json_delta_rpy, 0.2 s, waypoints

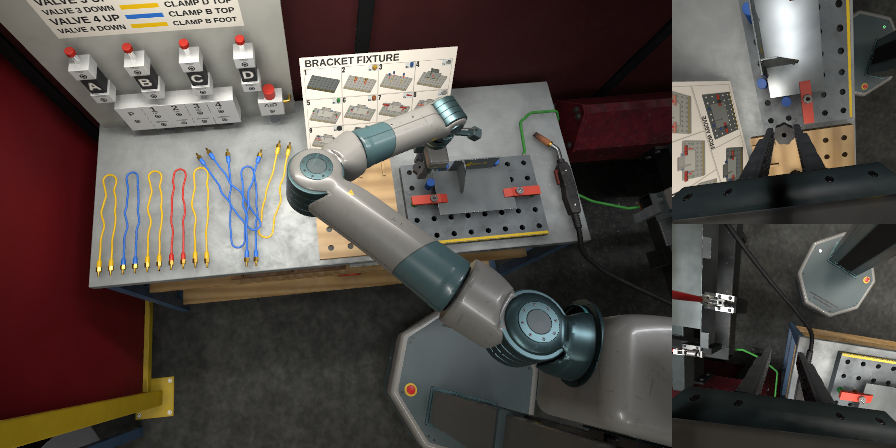R 486 -182 161, 0 0 -100, -34 94 0, 46. L 493 410 130, 0 0 -100, -94 -33 0, 36. Base. Camera -40 532 1199, 29 6 -96, 24 -97 2

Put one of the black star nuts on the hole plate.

{"right": {"position": {"x": 0.1, "y": -0.2, "z": -0.3}}, "left": {"position": {"x": 9.4, "y": -75.5, "z": 3.8}, "rotation": {"roll": -0.1, "pitch": 0.0, "yaw": -0.1}, "grip": 0.00}, "base": {"forward": 0.0, "left": 0.1, "turn_left": 0.0}}
